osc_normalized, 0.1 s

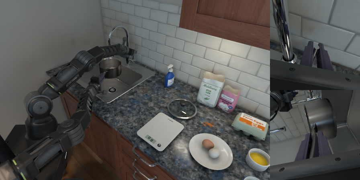R 295 633 995, 23 97 -9, -2 -9 -100, 15. L 528 916 1042, 46 77 -44, 84 -54 -6, 11. Camera 504 -434 1687, 1 79 -61, 100 -2 -1

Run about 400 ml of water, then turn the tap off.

[0.004, 0.002, -0.002, 0.000, 0.000, 0.000, 1.00, -0.028, -0.024, -0.005, -0.014, -0.026, 0.013, 1.00]
